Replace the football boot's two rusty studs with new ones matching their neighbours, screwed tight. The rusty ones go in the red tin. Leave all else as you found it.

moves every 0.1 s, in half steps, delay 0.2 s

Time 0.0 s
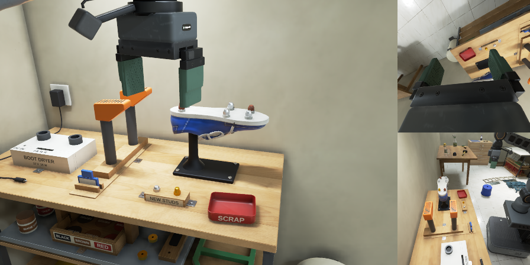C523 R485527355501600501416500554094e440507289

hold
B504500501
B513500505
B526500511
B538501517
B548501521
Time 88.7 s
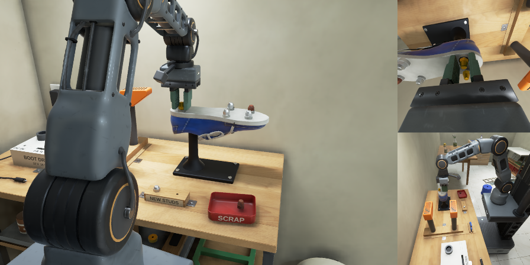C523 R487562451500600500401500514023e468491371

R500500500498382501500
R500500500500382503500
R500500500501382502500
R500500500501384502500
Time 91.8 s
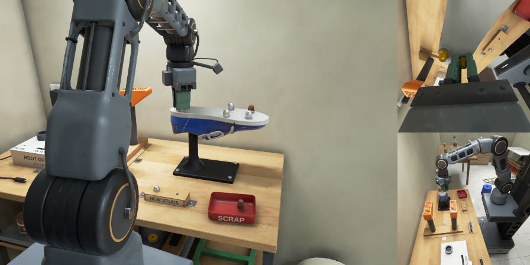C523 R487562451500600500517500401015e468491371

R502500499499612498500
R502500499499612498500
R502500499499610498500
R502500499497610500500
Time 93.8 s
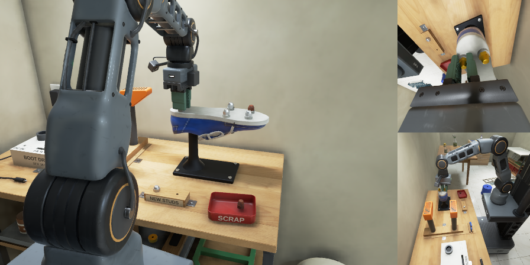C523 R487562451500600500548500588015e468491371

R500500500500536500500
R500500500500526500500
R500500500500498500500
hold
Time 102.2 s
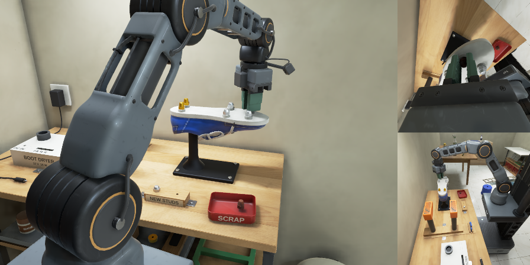C523 R534562447501600500543500410015e488500377

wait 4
R500496500
hold
hold
R500496500500500500510
R500496500500500500508
hold
hold
hold
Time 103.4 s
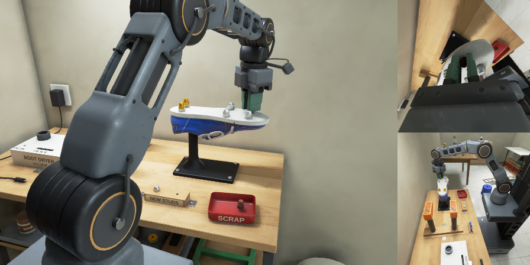C523 R534562447500600500545500411015e488500377

hold
hold
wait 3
R500502500
hold
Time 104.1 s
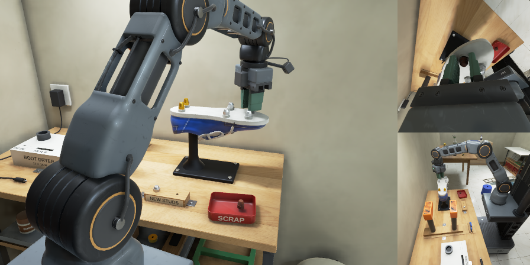C523 R534562447501600500545500411023e488500377

R500502500
hold
hold
R500500500500528500500
R500500500500558500500
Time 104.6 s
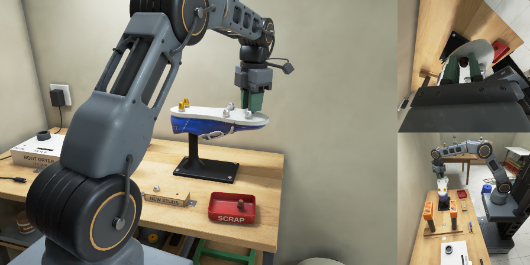C523 R534562447500600500545500411023e488500377

R500500500500586500500
R500500500500606500500
R500500500500616500500
R500500500500618500500
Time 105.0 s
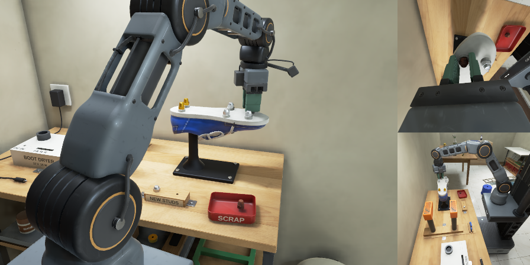C523 R534562447500600500497500400023e488500377

R500500500499618498500
R500500500499616498500
R500500500500618500500
R500500500500618500500
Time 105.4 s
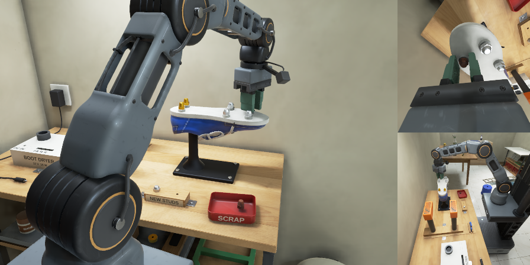C523 R534562447501600500421501438023e488500377

R500498500500618500500
R500500500500618500500
R500500500500618500500
R500500500500618500500
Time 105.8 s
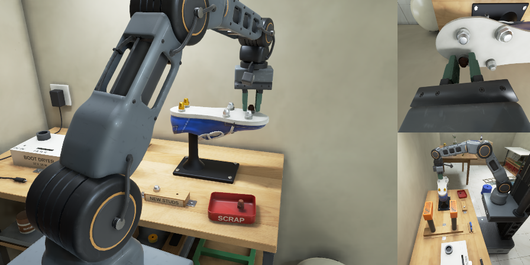C523 R534562447500600500402500521023e488500377

R500500500499616498500
R500500500499616498500
R500500500500618500500
R500500500500618500500
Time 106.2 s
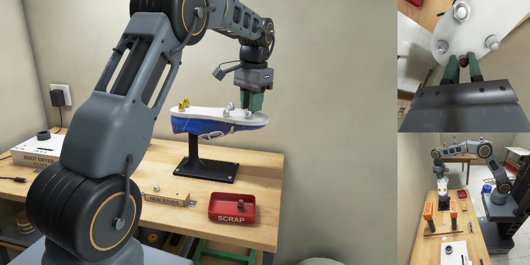C523 R534562447501600500454500589023e488500377

R500500500500616500500
R500500500500618500500
R500500500500618500500
R500498500500618500500
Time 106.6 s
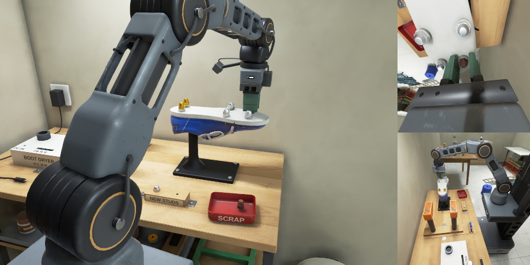C523 R534562447500600500539500592023e488500377

R500500500499616498500
R500500500499612498500
R500500500500586500500
R500500500500554500500
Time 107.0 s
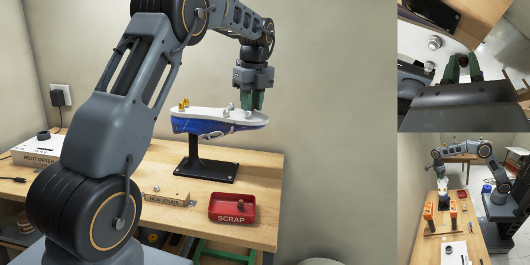C523 R534562447500600500596500529023e488500377

R500500500500528500500
R500500500
hold
hold
